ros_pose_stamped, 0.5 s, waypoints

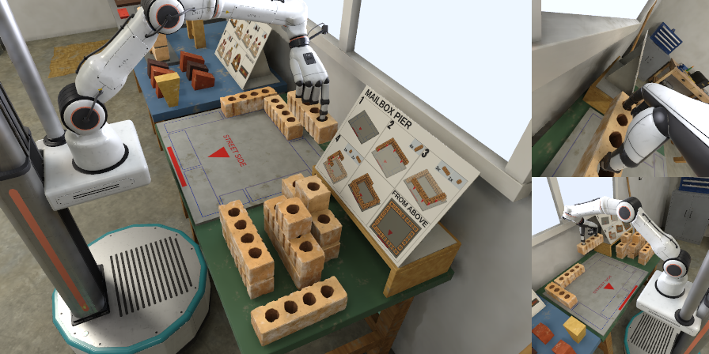R 757 -99 248, -2 0 -100, -1 -100 0, 81, tips 22 -2 177, 22 136 178, 9 64 89, -14 61 80, -31 59 72. Base. Camera 167 -1084 961, 29 68 -67, 92 -40 -1
pose: {position: {x: 0.7569, y: -0.0993, z: 0.2482}, orientation: {x: -1.000, y: 0.006, z: 0.010, w: 0.000}}
gripper: {position: 0.0810}
thumb: {thumb_x: 0.0223, thumb_y: -0.0023, thumb_z: 0.1769}
index: {index_x: 0.0219, index_y: 0.1356, index_z: 0.1785}
middle: {middle_x: 0.0088, middle_y: 0.0643, middle_z: 0.0890}
ring: {ring_x: -0.0140, ring_y: 0.0613, ring_z: 0.0797}
little: {little_x: -0.0313, little_y: 0.0591, little_z: 0.0721}
base: {forward: 0.0000, left: 0.0000, turn_left: 0.000}

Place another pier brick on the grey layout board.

pose: {position: {x: 0.7720, y: -0.0965, z: 0.1712}, orientation: {x: -1.000, y: 0.004, z: 0.003, w: 0.001}}
gripper: {position: 0.0662}
thumb: {thumb_x: 0.0223, thumb_y: 0.0263, thumb_z: 0.1779}
index: {index_x: 0.0225, index_y: 0.1075, index_z: 0.1802}
middle: {middle_x: 0.0088, middle_y: 0.0643, middle_z: 0.0889}
ring: {ring_x: -0.0141, ring_y: 0.0615, ring_z: 0.0795}
little: {little_x: -0.0308, little_y: 0.0591, little_z: 0.0720}
